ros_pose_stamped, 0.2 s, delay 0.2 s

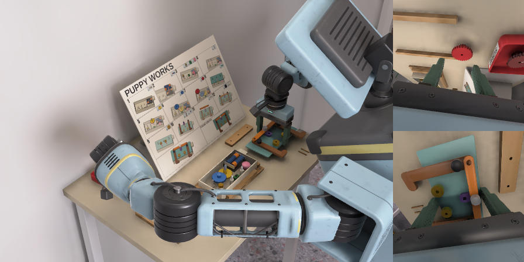R 471 -137 32, -1 -1 -100, 100 1 -1, 85. L 598 298 55, -10 -49 -87, 98 -20 0, 55. Base. Camera -161 980 1068, 50 -59 -63, -77 -64 -1
right_pose: {position: {x: 0.4712, y: -0.1372, z: 0.0318}, orientation: {x: 0.704, y: 0.710, z: -0.005, w: 0.000}}
right_gripper: {position: 0.0854}
left_pose: {position: {x: 0.5978, y: 0.2983, z: 0.0550}, orientation: {x: 0.748, y: 0.612, z: -0.201, w: 0.161}}
left_gripper: {position: 0.0551}
base: {forward: 0.0000, left: 0.0000, turn_left: 0.000}

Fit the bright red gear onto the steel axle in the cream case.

right_pose: {position: {x: 0.4713, y: -0.1371, z: 0.0323}, orientation: {x: 0.704, y: 0.710, z: -0.005, w: 0.000}}
right_gripper: {position: 0.0756}
left_pose: {position: {x: 0.6004, y: 0.2961, z: 0.0307}, orientation: {x: 0.748, y: 0.612, z: -0.201, w: 0.161}}
base: {forward: -0.0001, left: -0.0001, turn_left: 0.000}
